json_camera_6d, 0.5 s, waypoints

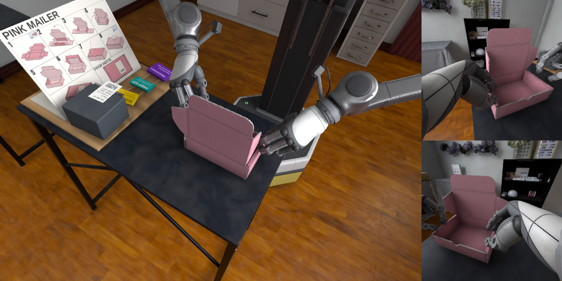R -24 -89 686, 39 82 41, -48 56 -67, 24, tips 16 33 134, 25 69 135, 6 78 140, -11 43 71. L 135 0 651, -61 31 73, 52 -53 67, 13, tips 17 -39 133, 25 -69 135, 7 -67 134, -11 -43 71. Base. Camera 1308, 7 -63 -78
{"right": {"position": [-0.024, -0.089, 0.686], "rotation": [0.784, -0.070, -0.617, -0.479, 0.564, -0.672], "gripper": 0.024, "thumb": [0.016, 0.033, 0.134], "index": [0.025, 0.069, 0.135], "middle": [0.006, 0.078, 0.140], "ring": [-0.011, 0.043, 0.071]}, "left": {"position": [0.135, 0.000, 0.651], "rotation": [-0.596, -0.787, -0.162, 0.523, -0.533, 0.665], "gripper": 0.013, "thumb": [0.017, -0.039, 0.133], "index": [0.025, -0.069, 0.135], "middle": [0.007, -0.067, 0.134], "ring": [-0.011, -0.043, 0.071]}, "base": [0.000, 0.000, 0.000]}

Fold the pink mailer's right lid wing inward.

{"right": {"position": [-0.107, -0.104, 0.652], "rotation": [0.501, 0.230, -0.834, -0.810, 0.463, -0.359], "gripper": 0.020, "thumb": [0.016, 0.032, 0.134], "index": [0.025, 0.069, 0.135], "middle": [0.007, 0.068, 0.136], "ring": [-0.011, 0.044, 0.072]}, "left": {"position": [0.134, 0.006, 0.659], "rotation": [-0.601, -0.783, -0.161, 0.520, -0.537, 0.665], "gripper": 0.028, "thumb": [0.015, -0.025, 0.135], "index": [0.025, -0.069, 0.135], "middle": [0.007, -0.070, 0.136], "ring": [-0.011, -0.043, 0.072]}, "base": [0.000, 0.000, 0.000]}
